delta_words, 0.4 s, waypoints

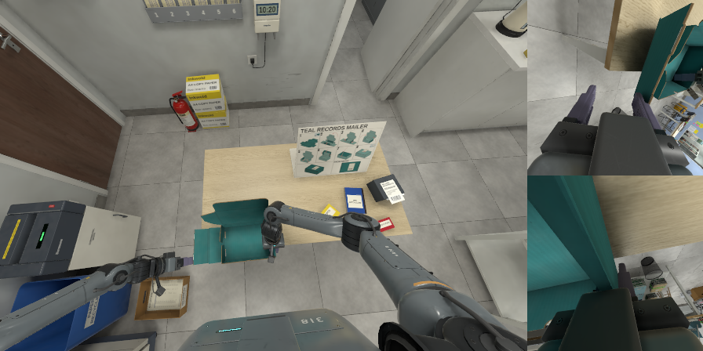R 51 922 -28, 9 92 -38, 99 -5 10, 15. L -334 879 -72, 56 82 9, 82 -57 9, 67. Base. Camera 1745, 0 93 36, 100 0 0

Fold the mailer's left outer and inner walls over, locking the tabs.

R right 3 down 3 near 2 tipnear 1 ccw 1 tipright 2 close 9 L right 74 up 40 away 7 tipnear 1 open 1 B500500500
